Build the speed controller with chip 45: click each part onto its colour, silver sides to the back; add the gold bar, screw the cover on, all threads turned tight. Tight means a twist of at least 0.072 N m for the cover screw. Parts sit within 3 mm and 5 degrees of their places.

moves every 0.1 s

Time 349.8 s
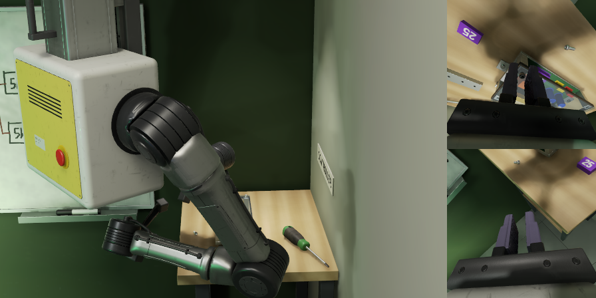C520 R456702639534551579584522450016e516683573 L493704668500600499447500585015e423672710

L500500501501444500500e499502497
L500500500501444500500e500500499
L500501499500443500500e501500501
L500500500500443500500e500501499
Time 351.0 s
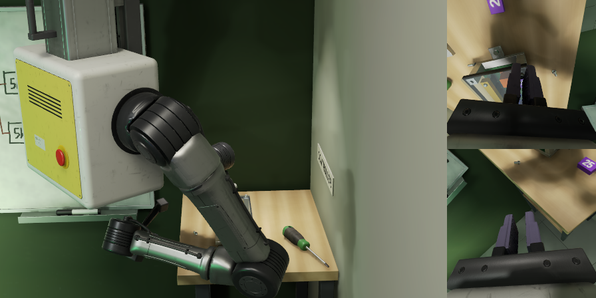C520 R456702640534551579584522450016e516683573 L492704669500600500412500548008e426664716

L501500500499555500500
L501500500500555500500e510479514
L501500500500555499500
L501500500500555499500
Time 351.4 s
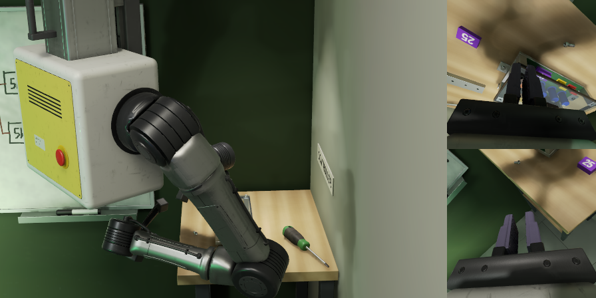C520 R456702640534551579584522450016e516683573 L492704669499600500473500596008e430656722

L501500499500555500500
L501500499500555500500
L501500499499556500500e511479509
L501500499499556500500
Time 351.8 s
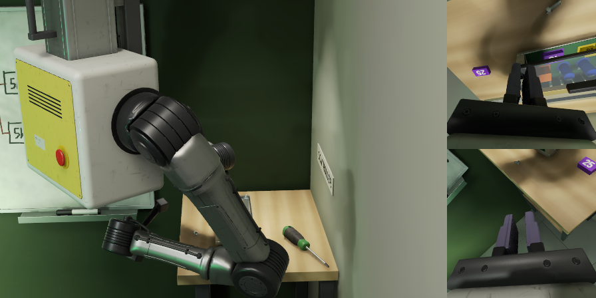C520 R456702640534551579584522450016e516683573 L492704669499600500549500587008e434649725

L501500499499555499500
L501500499499555499500
L501500498500555499500
L501500498500555500500
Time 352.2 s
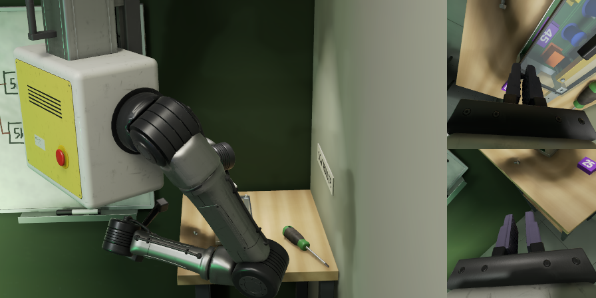C520 R456702640534551579584522450016e516683573 L493704669500600500596500527008e438641727

L501500498500556500500
L500500498499556500500e512480503
L500500498499555500500
L500500498499555500500
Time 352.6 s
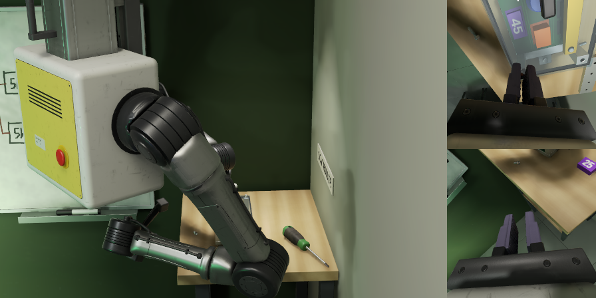C520 R456702640534551579584522450016e516683573 L493704669499600500586501450008e443634729

L500500498499555500500
L500500498499556500500
L500499499499555499500
L499499499499555499500
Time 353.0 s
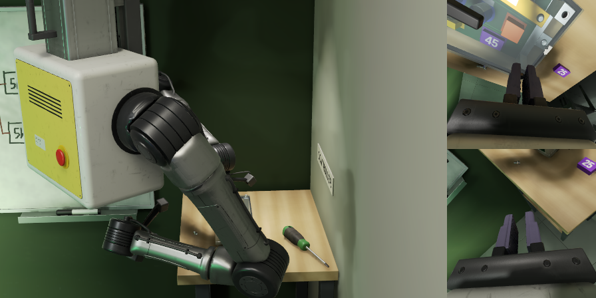C520 R456702640534551579584522450016e516683573 L493704669500600500525500403008e447627729

L499499499499555500500
L499499499500555500500e512481498
L499499499500552500500
L499499499500534500500
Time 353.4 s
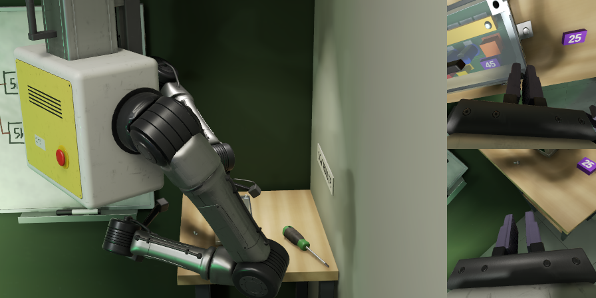C520 R456702640534551579584522450016e516683573 L493704669500600500450500413008e451620728

hold
L500499500500502500500
hold
hold
L499499500500494500510
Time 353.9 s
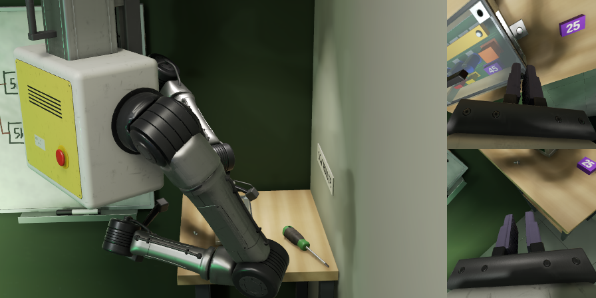C520 R456702640534551579584522450016e516683573 L493704669500600500440500420008e452619728

L499499500500486500507
L499499500500469500500
L499499500500454501500
L499499500500446501500
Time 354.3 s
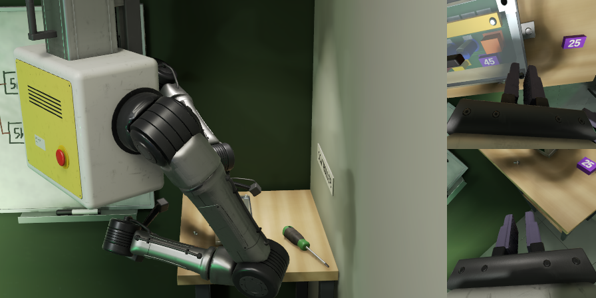C520 R456702640534551579584522450016e516683573 L493704669500600500476500403015e449623728

L500500500500444500500
L501501500501444500500
L500501500501444500500e492514500
L500500500500445500500
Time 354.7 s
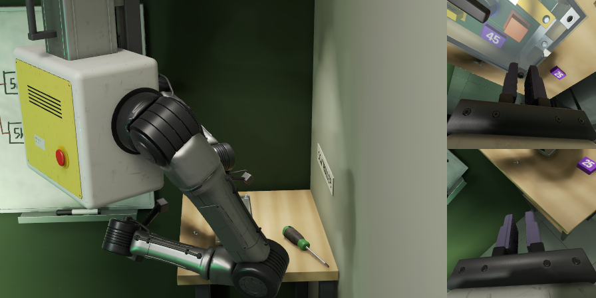C520 R456702640534551579584522450016e516683573 L493704669500600500553500415015e445630729

L500500500500445500500
L500500500500445500500
L500500500500445500500
L500500500500445500500
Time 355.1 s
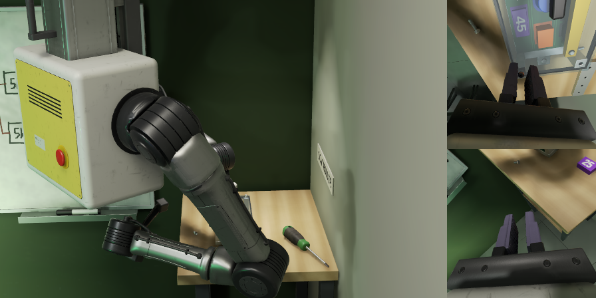C520 R456702639534551579584522450016e516683573 L493704669500600500597500478015e441637728

L500501500500445501500
L500500500500444501500
L500500500501444500500
L500500500501445500500e492515495
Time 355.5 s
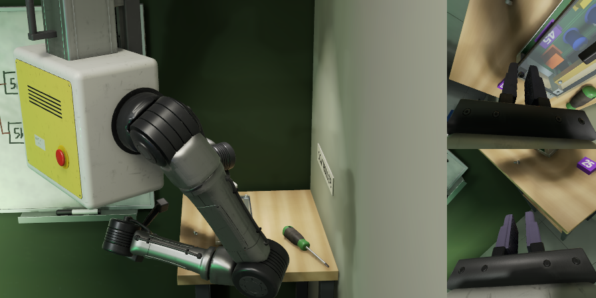C520 R456702640534551579584522450016e516683573 L493704669500600500584500554015e437644727

L500501499500445500500
L500500500500445500500
L500500500500445500500
L500500500500445500500
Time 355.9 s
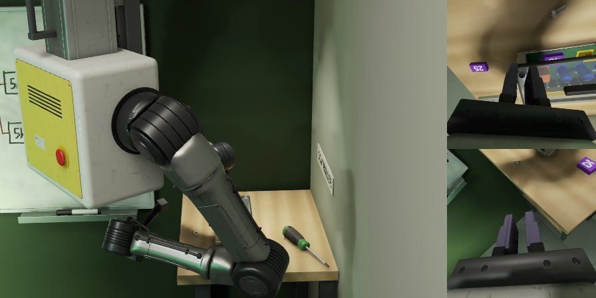C520 R456702640534551579584522450016e516683573 L493704669500600500521500598015e433652724

L500500499500445500500e492517491
L500500500500445500500
L500500500500445500500
L500501500500445501500
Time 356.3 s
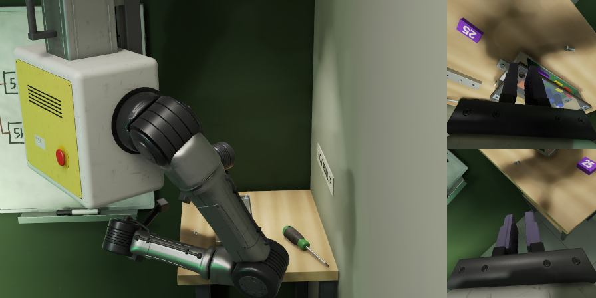C520 R456702640534551579584522450016e516683573 L493704669500600499445500584015e429659720

L500500499500445501500
L500500500501444500500e493518486
L500500500501444500500
L500500500500445500500
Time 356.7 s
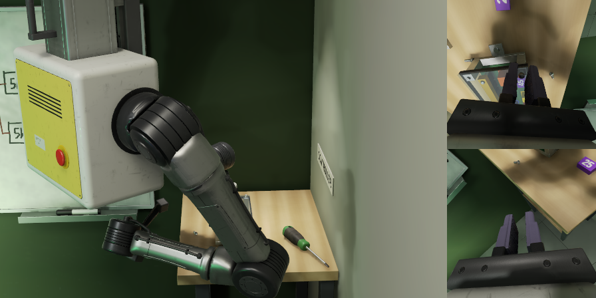C520 R456702640534551579584522450016e516683573 L493704669500600500402500520015e425667714

L500500500500450500485
hold
L500500500501500500500
L500500501500528500500e506487513
